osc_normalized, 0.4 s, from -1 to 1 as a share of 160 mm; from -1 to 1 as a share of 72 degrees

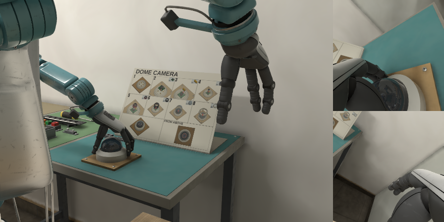R 312 -472 275, 0 0 -100, 100 0 0, 96, tips 15 -12 123, 21 106 124, 4 106 125. L 416 62 28, 0 5 -100, -74 67 3, 95, tips 14 14 122, 21 -96 125, 4 -97 125. Base. Camera -135 -744 392, 68 69 -23, 71 -70 1

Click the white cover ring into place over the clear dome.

[0.000, 0.000, 0.000, 0.000, 0.000, 0.000, -1.00, 0.000, 0.000, 0.000, 0.000, 0.000, 0.000, 0.000, 0.000, 0.000, -0.001, -0.001, 0.013, 0.000, 0.000, 0.000, -1.00, -0.012, 0.255, -0.029, 0.005, -0.150, -0.007, -0.004, -0.071, 0.001, 0.000, 0.000, 0.000]
